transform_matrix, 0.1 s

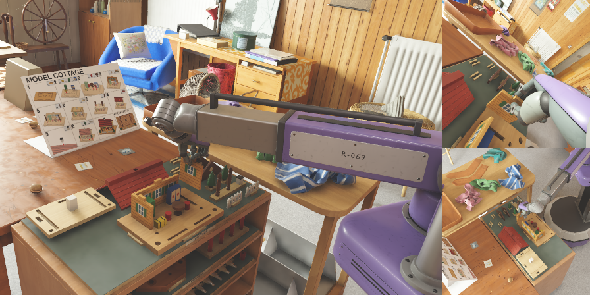R 632 316 143, 4 -6 -100, 47 -88 7, 3, tips 17 50 118, 25 68 124, 7 68 124, -9 31 78, -18 33 70. Base. Camera -299 714 692, 80 -42 -43, -42 -90 10
matrix: 0.883 0.468 0.045 0.632 0.470 -0.881 -0.059 0.316 0.011 0.073 -0.997 0.143; gripper: 0.003; thumb: 0.017 0.050 0.118; index: 0.025 0.068 0.124; middle: 0.007 0.068 0.124; ring: -0.009 0.031 0.078; little: -0.018 0.033 0.070
base: 0.000 0.000 0.000

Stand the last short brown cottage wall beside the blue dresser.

matrix: 0.910 0.414 0.032 0.614 0.415 -0.908 -0.064 0.327 0.002 0.072 -0.997 0.130; gripper: 0.000; thumb: 0.019 0.063 0.110; index: 0.024 0.062 0.123; middle: 0.006 0.063 0.123
